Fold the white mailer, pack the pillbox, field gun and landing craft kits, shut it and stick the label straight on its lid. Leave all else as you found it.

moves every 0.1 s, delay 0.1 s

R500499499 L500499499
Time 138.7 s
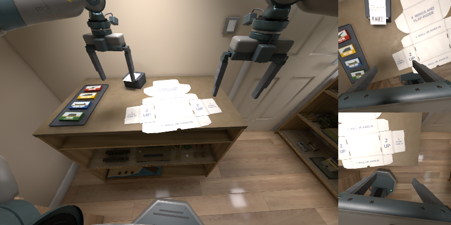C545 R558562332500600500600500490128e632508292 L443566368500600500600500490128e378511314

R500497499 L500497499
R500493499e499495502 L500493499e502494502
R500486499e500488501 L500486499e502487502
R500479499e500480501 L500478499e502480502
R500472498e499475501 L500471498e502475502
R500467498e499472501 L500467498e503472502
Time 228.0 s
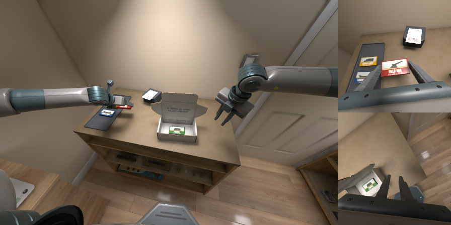C545 R564610343501598519563514424030e641535296 L427626392507575566599500489098e355552302

L546500433e511507514
L549501438e520508525
L553500446e530506536
L560501458
L566501470
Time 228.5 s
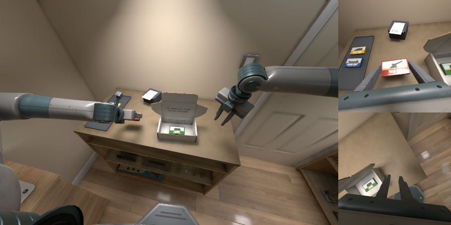C545 R564610343501598519563514424030e641535296 L449626366507575566599500490098e363555313

L573500481
L577499489
L580499493e585506554
L580499495
L580499495
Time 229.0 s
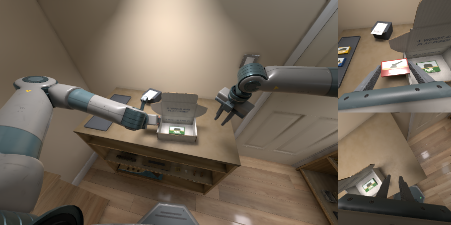C545 R564610343501598519563514424030e641535295 L476627361506575566600500490098e387558331

L580499495
L580498495500501499500
L576498495
L554498496
L530499497
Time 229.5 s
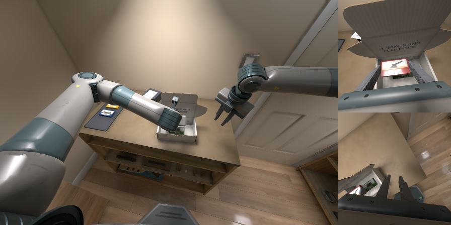C545 R564610343501598519563514424030e640535295 L508627360506575565599500490098e423561344

hold
hold
hold
hold
hold
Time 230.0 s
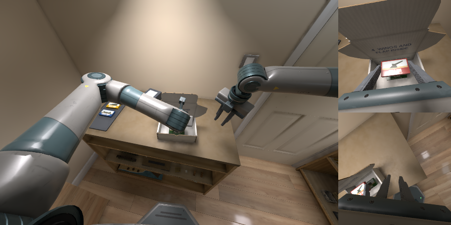C545 R564610343501598519563514424030e641535295 L513627360507575565599500489098e431561345

hold
L497499500
hold
hold
hold
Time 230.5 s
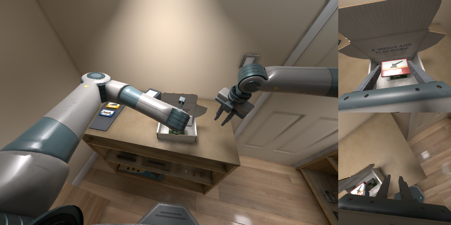C545 R564610343501598519563514424030e641536295 L513627360507575565599500489098e430561345

hold
L499516499500499500500
L499533499
L499547499
L499547499
L499539499
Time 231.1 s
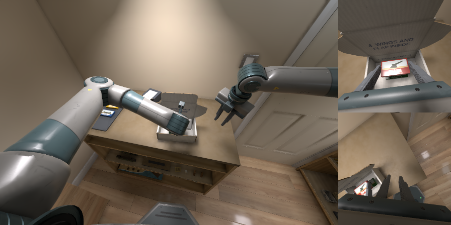C545 R564610343501598519563514424030e641536295 L513635360506575565600500490098e431567345

L499528498500500500500
L499516498
L499507499500500500518
L499502499
hold
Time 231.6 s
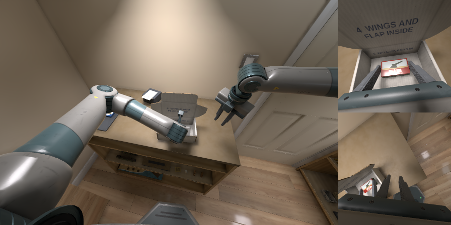C545 R564610343501598519563514424030e641535295 L513647360506575565600500490115e431574343

hold
L499496499
L499477498
L497456497
L491444497499500500500
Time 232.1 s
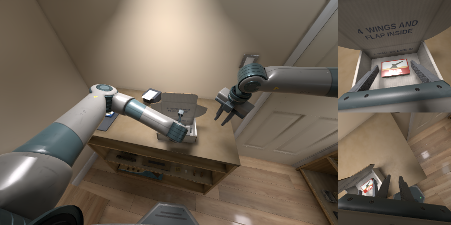C545 R564610343501598519563514424030e641536295 L513644360506575565600500490116e431574344

L481447497496500500500
L459462499492499501500
L439478501487499502500
L423491503484500502500
L416496503483500501500
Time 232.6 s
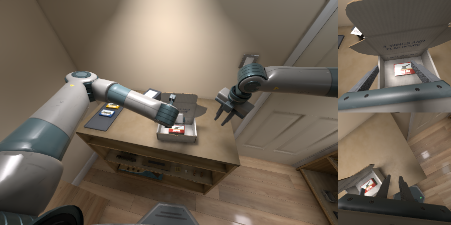C545 R564610343501598519563514424030e640536295 L499627360505581558600501491116e418559343

L414498503483500501500
L414498502483500501503
L415499503483500502500
L416499505484500502500
L417500511487500501500
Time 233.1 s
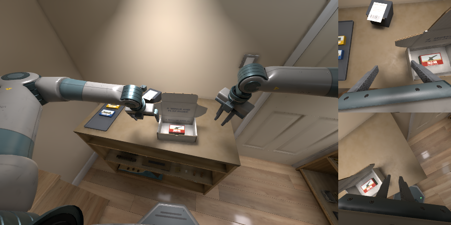C545 R564610343501598519563514424030e641536295 L461627362503594534599500490119e376553324

L419500518491501501500
L421500526497502500500e454498454
L424500534502503500500
L425500539506504500500
L426501542508504500500
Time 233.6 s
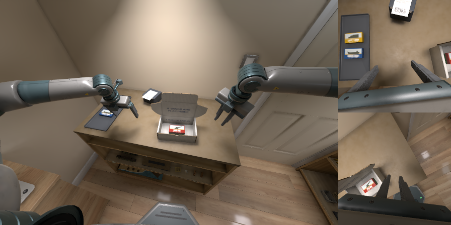C545 R564610343501598519563514424030e641536295 L430628373505595529599499487119e357552305

L426501543509504499500
L427501544509504499500
L427501544509505499500
L429502543509504500500e490502485
L436509537508504500500
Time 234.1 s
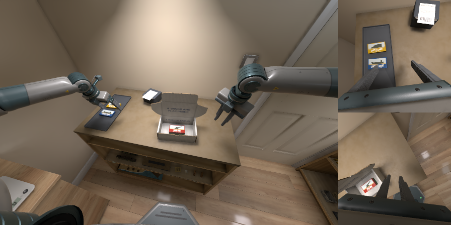C545 R564610343501598519563514424030e641536296 L403628390508592538598499481119e350555295

L448517529506503500500
L463531518504502500500
L477540510
L489533504
hold
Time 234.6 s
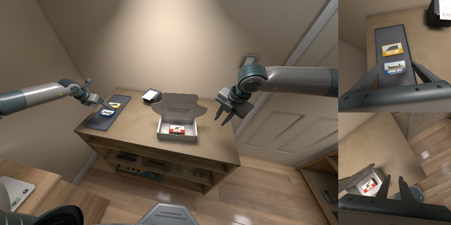C545 R564610343501598519563514424030e641536296 L385639399511589543597499477119e348558292

L500505499
hold
hold
hold
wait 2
L502498499
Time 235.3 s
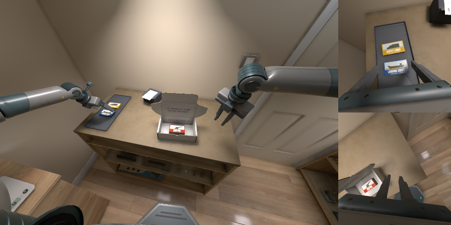C545 R564610343501598519563514424030e641536295 L384642400510589544597500477119e349559292

hold
hold
hold
L502510498
L502520498
L502526497
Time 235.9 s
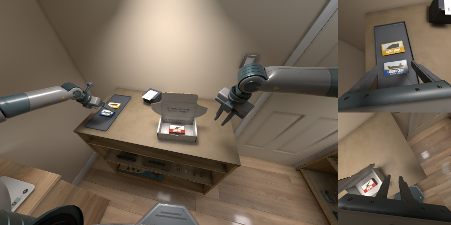C545 R564610343501598519563514424030e641536296 L385645400510589544597500477119e349560293

L502522498501500500500
L501514498
L501506499501500500477
hold
hold
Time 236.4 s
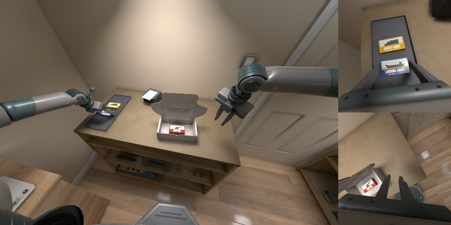C545 R564610343501598519563514424030e641536296 L385651399510589545597500478099e349562293

L501499499500500500494
L501496499
L502481499
L504463497500500500506
L513454491
L525454484500499500500
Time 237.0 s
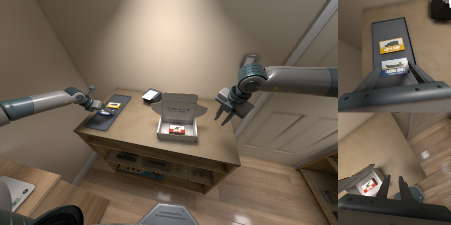C545 R564610343501598519563514424030e641536295 L385647399510589545597500478098e349561292

L542462474500498500500e497487496
L555468468500497500500e500488501
L563474463500496500500
L566477460499496500500
L568482458499496500500
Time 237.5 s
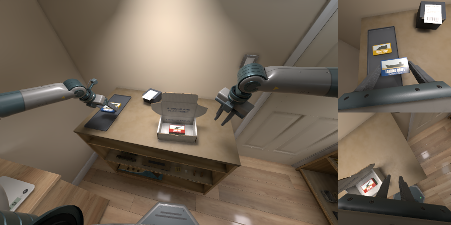C545 R564610343501598519563514424030e641536296 L401631390509589545598500481098e347556290

L569486458499496500500
L570492458500496500500e519497531
L571496459500496500500
L571499461500497500500
L573500465500497499500
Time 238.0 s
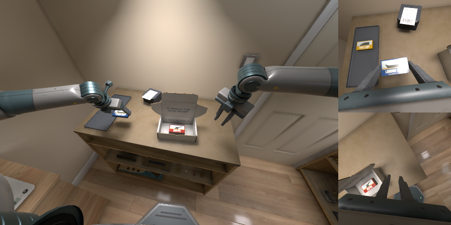C545 R564610343501598519563514424030e641535296 L432626372505589546599501487098e356555303

L574500471
L577500478500498499500
L579500486e567503559
L581500491
L582500494
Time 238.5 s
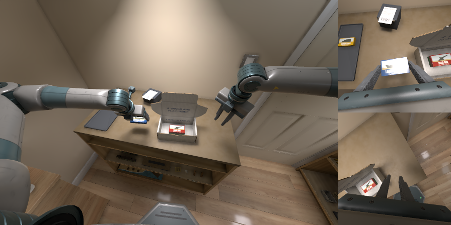C545 R564610343501598519563514424030e641536296 L459627362504589546600500490098e373557321

L582500494
L582499495
L581499495
L581499495
L577499495
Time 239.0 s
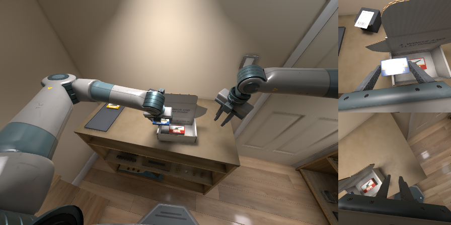C545 R564611343501598519563514424030e641536296 L492628361504589546600501491098e406560340

L556499495
hold
hold
L500499499
hold
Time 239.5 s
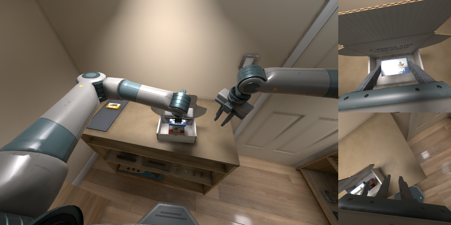C545 R564611343501598519563514424030e640536295 L513628359504589546600500491098e427561345

hold
hold
hold
L498499500
hold
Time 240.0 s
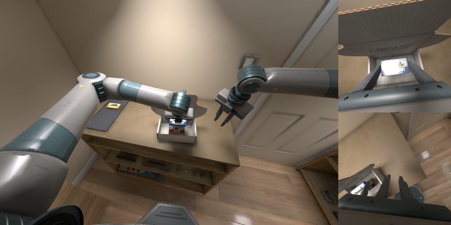C545 R564611343501598519563514424030e640536295 L513628359504589546600500490098e427561345

hold
hold
hold
L498512498499500500500
L498525498499501500500
L497536498
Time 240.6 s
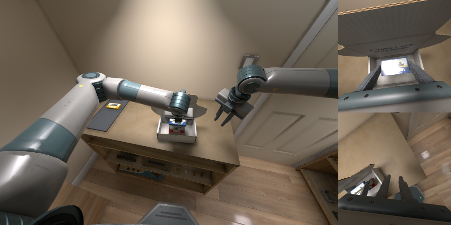C545 R564611343501598519563514424030e641536295 L513629360504589546600500490098e427561345

L498538499
L499533499
L499525499
L499515498
L499507498500500500518
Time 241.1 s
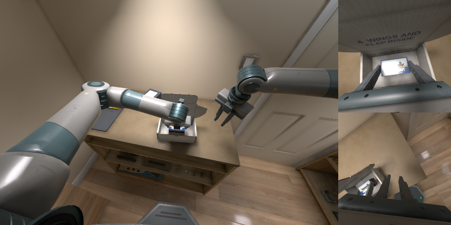C545 R564611343501598519563514424030e641536295 L513643360505589545599500490098e427570344

hold
hold
hold
L499495499
L497473498500498500500
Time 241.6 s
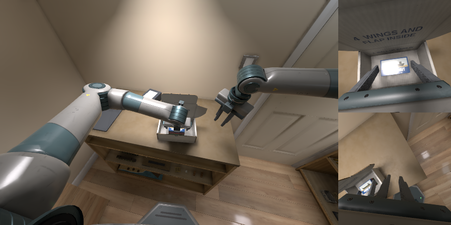C545 R564611343501598519563514424030e641536295 L513645359504589545599500490116e427572343

L492450496500495499482
L479440496498486497500
L464443496496477495467
L450450497495468493500
L442455497494463491481
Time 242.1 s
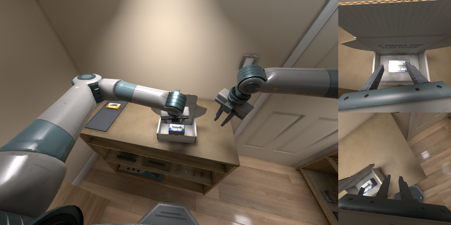C545 R564611343501598519563514424030e640536296 L503625358499591542599495511078e420560344

Re500501501 L439458498494460491500e454469489
R497498500500502500505 L439459498493459491485e454467486
R487493505500513500500e484494516 L445460502493458491500e458467486
R475487511499525501503 L453463505493458491491e463465485
R466481519498534501500 L467468514494459491500e477468489
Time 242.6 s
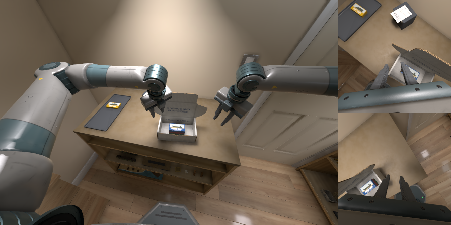C545 R562609344502598519558514420038e639535297 L482609359491594532580487559036e405550340

R465480524498538501496 L479475523494459491496e492479495
R472479533498537500500 L493480530494459491500
R480480542499535500496 L504484534494461491500
R487489547499532501500 L509496531495465492500
R491499546500528501500 L510506526496471494500
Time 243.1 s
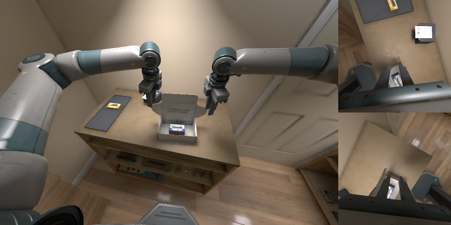C545 R551603357510599513511512401030e623529310 L477601369490598517533487594031e401543337

R495503533500519501500 L507508516497480496500
L503505508
R500500506501504500500
R500499500
hold
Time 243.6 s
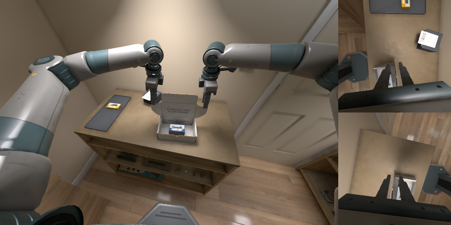C545 R550603367511599510490511401030e615530316 L479603374491599511510490599031e405545339

hold
R501515501500499500500 L499515502501503500500
R502528502500498499492 L498528504502506500491
R502531501 L498531503
R501523501 L498523502501504500500
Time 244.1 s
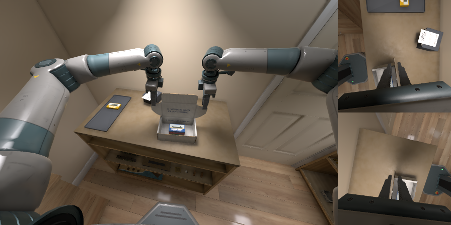C545 R550609368512599510490511401022e614532317 L479608376491599513514489598022e405547339

R501512500 L499512500
R501505499501500500478 L499505499501501500478
hold
L500500499500500500500
L500500499
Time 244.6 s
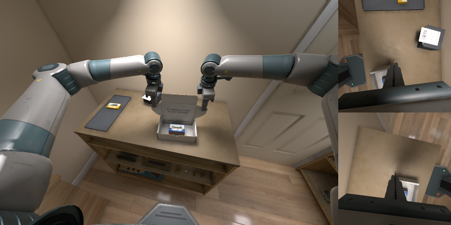C545 R550613368512599511491512401002e615535318 L478613376491599514516487598002e404551339

R500500499499501501500 L500500499499498500500
R500500498497509501500 L500500498497491500500
R499500496494519502500e493501504 L500500496494481499500
R498499495490532503500e486501508 L501500495490467500500
R495499494487542503500 L503499493487456500500
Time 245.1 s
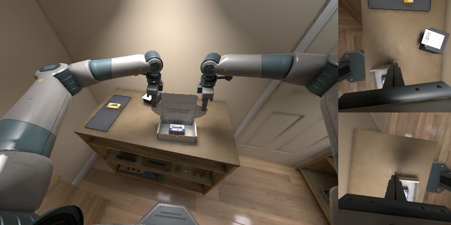C545 R550613368511599506479508403002e614535318 L478613376491599509504491600002e405551339

R492498492489550502500 L506498490489448501500
R489498490492554500500 L509498486492444502500e516501505
R485498488495556499500 L512498484495441503500e511500503
R482498487497557498500 L515499483497440503500
R481499489498557497500 L517499484499441503500
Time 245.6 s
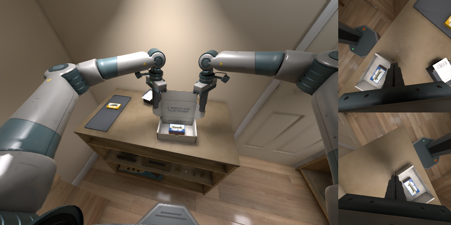C545 R546613365506599487420497440002e609535320 L481613371492599490436503576002e410552341

R480499492499555497500 L518499487499443503500
R481499495499550497500e493495502 L517499491499448503500
R484500496500542498500e493493502 L515500493500456502500
R488502493506528499500e502492497 L510502491506470501500
R493505488513515499500 L504505487513484499500
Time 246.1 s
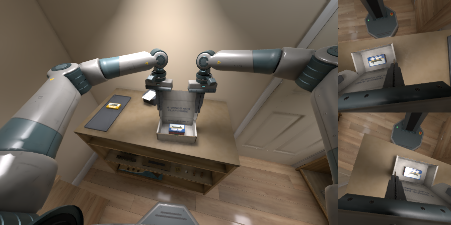C545 R539612363499599485400500506002e607533321 L488612368498599486401500514002e412551342

R496510482522506498500 L500510481521494498500
R497514477528502497500 L497514476527499497500
R498517475531500497500 L497517475531500497500
R498519476531499497500 L497519476530500497500
R498516480525499498500 L498516481525500497500
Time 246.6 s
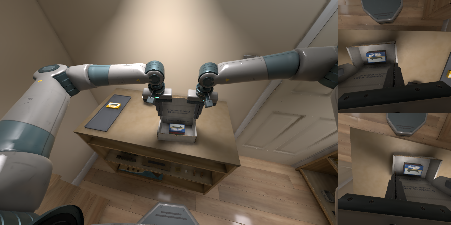C545 R538618355503597524401499514002e614528316 L488618360502597524400501505002e402553339

R498513486519500499500 L499513486519500498500
R499508492511500500500
hold
R500501497
hold
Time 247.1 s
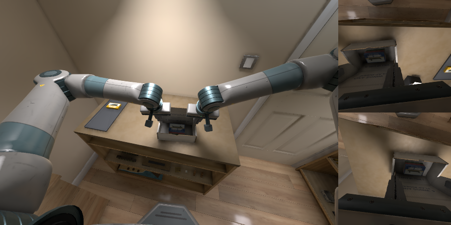C545 R537621352504591540401498514002e614530317 L488621356504591541400502506002e401556338

R500500498500500500500
hold
hold
L500499498
hold
hold
R500500498500500500514
L500499498
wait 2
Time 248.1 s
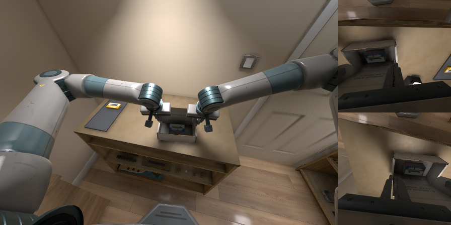C545 R537621351504592540401498514016e614530317 L488621356504592540400502506002e401556338

R500491496 L501500499501500500500
R500479490500498500500e502484494
R503470487499491498500
R510469486497480494500
R515472488495470491500
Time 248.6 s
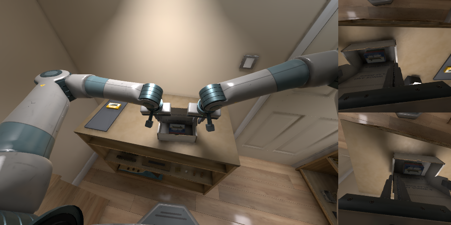C545 R537617349503592540401498511016e615526315 L488621356504591540400502506002e401556338

R518473490494464490500
R514471494493461490494e521479475
R508466498493460489500e512477480
R501461502493459489496e504476485
R497456505493459489500
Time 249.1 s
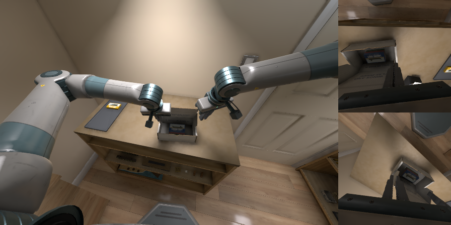C545 R543603346498595532410512459004e623514304 L488621356504591541400502506002e401556338

R491457507494459489495
R485461508494459489500
R475471507494459489500
R464481507493459489500
R456492506494461489500e451496530
